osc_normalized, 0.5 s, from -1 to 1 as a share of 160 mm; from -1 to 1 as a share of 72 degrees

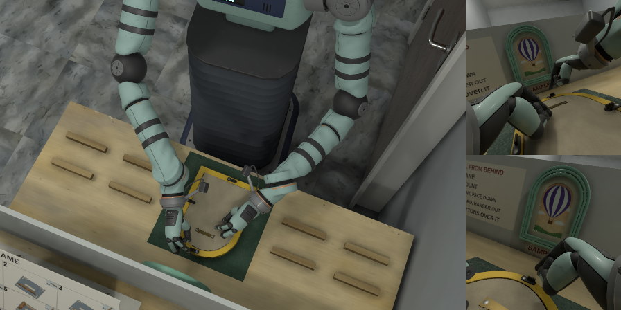R 653 19 44, 39 53 -75, 92 -13 38, 0, tips 18 37 68, 15 40 105, 5 37 62. L 571 75 27, 28 -61 -74, -92 6 -40, 0, tips 18 -37 67, 15 -38 104, 5 -37 63. Base. Camera 992 182 1577, -37 -8 -92, -28 96 3

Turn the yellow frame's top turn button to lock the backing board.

[-0.066, 0.008, -0.094, 0.000, 0.000, 0.000, 1.00, 0.000, 0.000, 0.000, 0.000, 0.000, 0.000, 0.000, 0.000, 0.000, 0.033, 0.010, -0.003, 0.000, 0.000, 0.000, 1.00, 0.000, 0.000, 0.000, -0.003, -0.003, 0.005, 0.000, 0.000, 0.000, 0.000, 0.000, 0.000]
